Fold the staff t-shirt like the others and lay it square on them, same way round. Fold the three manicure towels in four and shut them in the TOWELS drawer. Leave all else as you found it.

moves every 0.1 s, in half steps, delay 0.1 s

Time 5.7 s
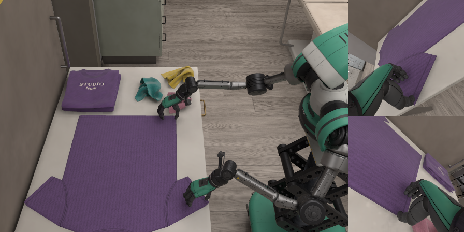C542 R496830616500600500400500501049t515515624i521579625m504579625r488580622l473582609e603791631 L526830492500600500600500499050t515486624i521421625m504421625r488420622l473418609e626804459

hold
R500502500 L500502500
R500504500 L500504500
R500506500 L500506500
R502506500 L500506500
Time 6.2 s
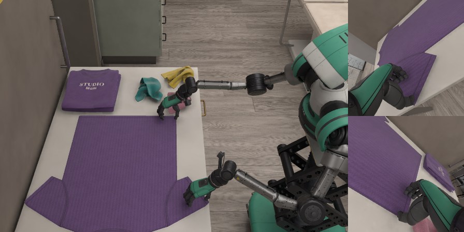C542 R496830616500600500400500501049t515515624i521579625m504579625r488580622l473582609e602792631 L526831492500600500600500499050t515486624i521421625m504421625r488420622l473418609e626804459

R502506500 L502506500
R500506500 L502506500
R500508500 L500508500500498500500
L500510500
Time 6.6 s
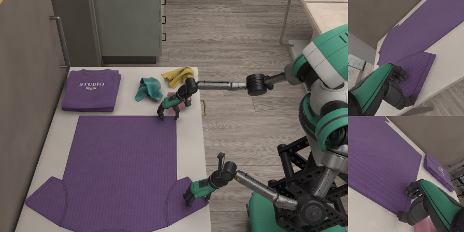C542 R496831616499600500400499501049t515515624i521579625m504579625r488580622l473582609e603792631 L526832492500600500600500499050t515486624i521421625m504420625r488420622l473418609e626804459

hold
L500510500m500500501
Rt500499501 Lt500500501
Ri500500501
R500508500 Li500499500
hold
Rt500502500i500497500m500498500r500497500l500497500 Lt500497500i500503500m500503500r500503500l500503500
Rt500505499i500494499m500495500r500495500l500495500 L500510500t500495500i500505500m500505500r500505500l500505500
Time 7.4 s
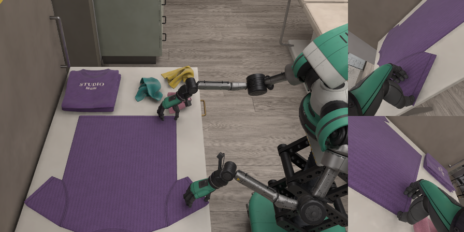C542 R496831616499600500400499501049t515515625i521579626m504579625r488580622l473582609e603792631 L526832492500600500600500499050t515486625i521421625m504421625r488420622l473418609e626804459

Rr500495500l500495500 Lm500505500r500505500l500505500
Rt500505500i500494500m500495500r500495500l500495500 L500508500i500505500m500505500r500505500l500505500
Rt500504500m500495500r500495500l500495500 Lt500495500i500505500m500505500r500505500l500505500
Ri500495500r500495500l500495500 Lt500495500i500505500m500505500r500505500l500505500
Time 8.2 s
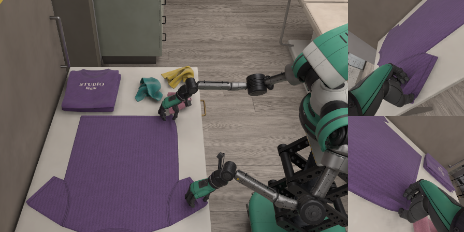C542 R496831616499600500400499501030t515524624i521569626m504568625r488567622l472569609e603792631 L526831492500600500600500499034t515480625i521431626m504431625r488433622l472431609e626804459

Rt500504500i500494500m500495500r500495500l500495500 L500508500i500506500m500505500r500505500l500505500
Rt500504500i500493500m500495500r500495500l500495500 Lt500495500i500506500m500505500r500505500l500505500
Rt500505500i500493499m500495500r500494500l500495500 Lt500496500i500507500m500506500r500505500l500505500
Rt500505500i500493499m500495500r500494500l500495500 Lt500495500i500507499m500506499r500505500l500505500
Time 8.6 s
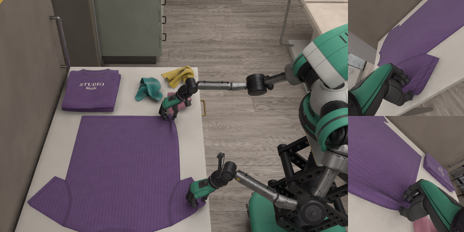C542 R495831616499600500400499501020t515528624i521563626m504563625r488561622l472563609e603792631 L526832492499600500600501499021t515473624i521438626m504437626r488439622l472437609e626804459

Rt500505500i500493500m500495500r500494500l500495500 Lt500495500i500507499m500506500r500505500l500505500
Rt500505500i500495500m500495500r500494500l500495500 Lt500495500i500507500m500505500r500505500l500505500
Rt500506500i500494500m500495500r500494500l501495500 L500508500t500494500m500505500r500505500l500505500
Rt500506500i500493499m500495500r500494500l501494500 L500510500t500494500i500507500m500505500r500506500l501506500
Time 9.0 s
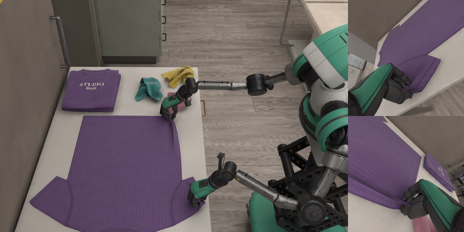C542 R496831616499600500400499501009t515533625i521556626m504557625r488553622l472556609e603792631 L526831492499600500600501499009t515469625i521445626m504444626r488445622l472444609e626804459

Rt500507499i500493499m500495500r500495499l500494500 Lt500494500i500508498m500506500r500506500l501506500
Rt499508499i500498499m500494500l500495500 Lt500493500m500506500r500506500
Rm500494499 L500508500m500506499l500503500
Rt500503499m500496499r500499500 Lt501488496i499507497m500503498
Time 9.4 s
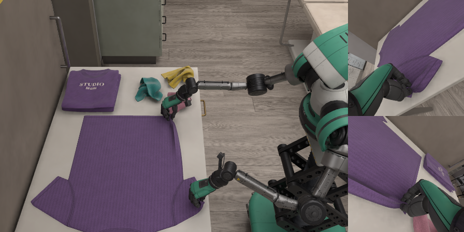C542 R496831616499600500400499501002t515536625i521553626m504552626r488548621l472550609e603792631 L526831492499600500600501499001t515465626i522450625m504449626r487452622l473450609e626804459

Rt502518493i499489496m500495497 Lt503471488i498515493m501508495
Rt504533485i498481493m501491495 Lt506458478i496522489m501512494
R502508501t506543475i498475488m501488493 Lt507454475i497524487m501512493
Rt506542476
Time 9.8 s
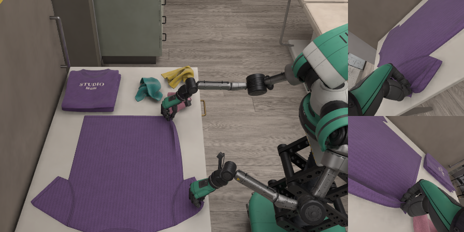C542 R496831616499600500400499501000t515538625i523551626m504551625r487547621l472549609e603792631 L526831492500600500600500499000t514465625i520451625m505451625r488453622l472451609e626804459

R500508500
Lm502512494
hold
hold
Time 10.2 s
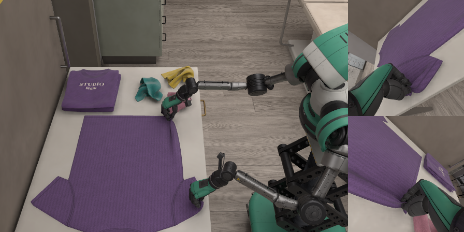C542 R496831616499600500400499501000t513539624i521551626m501551625r487547621l472549609e603792631 L526832492500600500600500499000t515463625i522450625m504451625r488453622l472451609e626804459

hold
R499510502 Lm500513493
Lt506456475
L500510502
hold
R500508502
L500508500
R499510502
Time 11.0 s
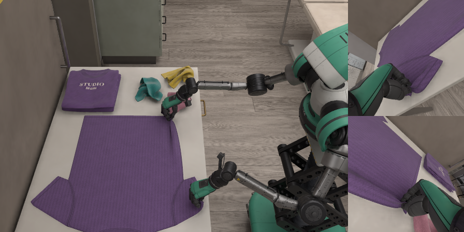C542 R496831616499600500400499501000t513539624i521551626m501551625r487547621l472549609e603792631 L526832492500600500600500499000t514463625i522450626m504451626r488453622l472451609e626804459

hold
hold
R500508502
L500510500
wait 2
R500502502 L500502502
R502496501 L504494501
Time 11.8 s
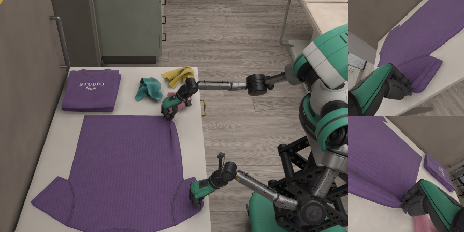C542 R496831616499600500400499501000t513539624i521552626m501551625r487547621l472549609e603792631 L526831492500600500600500499000t515463625i522450626m504451626r488453622l472451609e626804459

R507488502 L508486500
R511482501 L512480499
R515482502500500498500 L516480500
R519488501 L518486499500502498500
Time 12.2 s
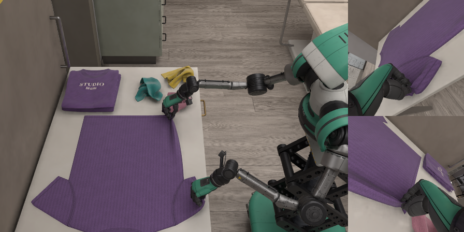C542 R497828616500600500400500501000t513539624i521552626m501551625r487547621l472549609e603792632 L528829492500600500600500499000t515463625i522450626m504451626r488453622l472451609e627804458

R521492501 L521490501
R523494500 L523492500
R525494502 L527494499
R529494501 L529494499
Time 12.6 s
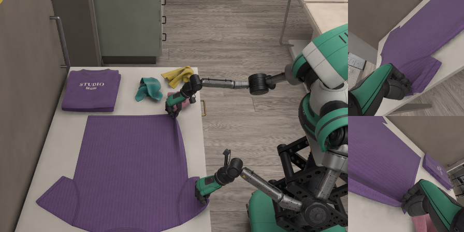C542 R502827616501600500400501501000t513539624i521552626m501551625r487547621l472549609e606794635 L533827492501600500600499499000t515463625i522450626m504451626r488453622l472451609e629804456

R533494500 L531494500
R535496499500502500500 L533494500
R537498501 L537496501
R537498501 L539498498
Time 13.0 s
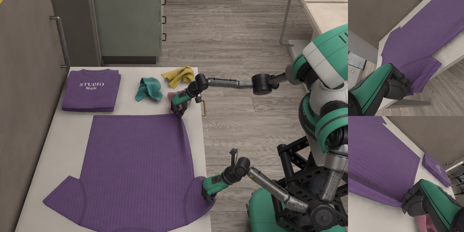C542 R509826616501600500400501501000t513539624i521552626m501551625r487547621l472549609e611797638 L539825492501600500600499499000t515463625i522450626m504451626r488453622l472451609e634804454

R533498502 L533500500
R525500500 L525500500
R513500501 L512498499
hold
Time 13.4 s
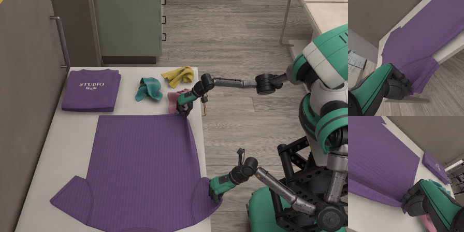C542 R516826616501600500400501501000t513539624i521552626m501551625r487547621l472549609e617799642 L546825491501600500600499499000t515463625i522450626m504451626r488453622l472451609e640804452

L500500500
hold
hold
R508500500 L511500501
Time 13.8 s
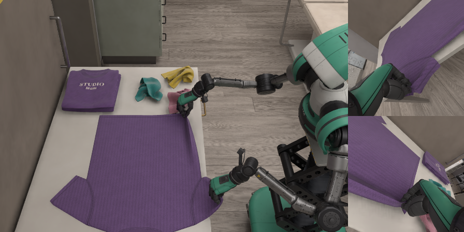C542 R516826616501600500400501501000t513539624i521552626m501551625r487547621l472549609e617799642 L546825491501600500600499499000t515463625i522450626m504451626r488453622l472451609e640804451

R518500499 L519500501
R529500501 L529500499
R537498501 L537500499
R539498500 L539500500
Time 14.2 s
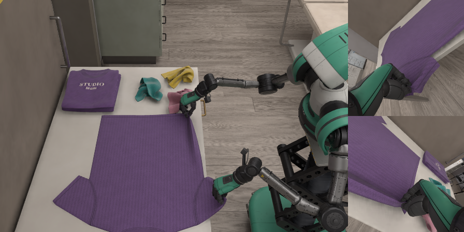C542 R520826616501600500400501501000t513539624i521552626m501551625r487547621l472549609e620800643 L550825491501600500600499499000t515463625i522450626m504451626r488453622l472451609e643804450

R539500500498500500500 L539498500
R539500500 L539498498
R541500500 L541500500
R541500500 L541500500
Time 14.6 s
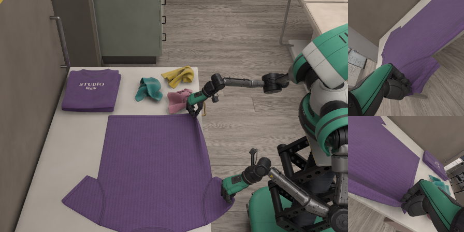C542 R529826616500600500400500501000t513539624i521552626m501551625r487547621l472549609e627802647 L559825491501600500600499499000t515462625i522450626m504451626r488453622l472451609e651803448

R540498502 L539500500500500500500
R539498500 L539500500
R537500501 L539500498
R531500500500500500500 L533500500
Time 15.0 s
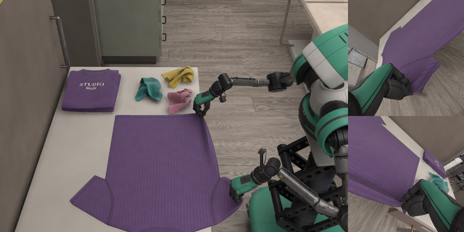C542 R537826616500600500400500501000t513539624i521552626m501551625r487547621l472549609e634803651 L567825491500600500600500499000t515462625i522450626m504451626r488453622l472451609e659802446

R523500500 L523500500
R513500501 L510500499
hold
L500500500
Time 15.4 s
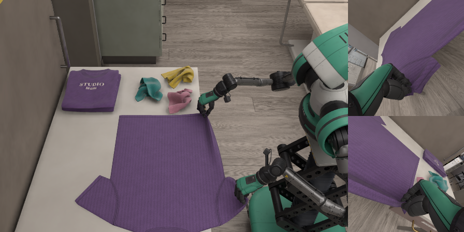C542 R541826616500600500400500501000t513539624i521552626m501551625r487547621l472549609e638803652 L571825491500600500600500499000t515462625i522450626m504451626r488453622l472451609e664800446

hold
hold
R498498499 L498490500
R494494500499500496500 L494480500
R490492501500500494500 L487470499500498498500
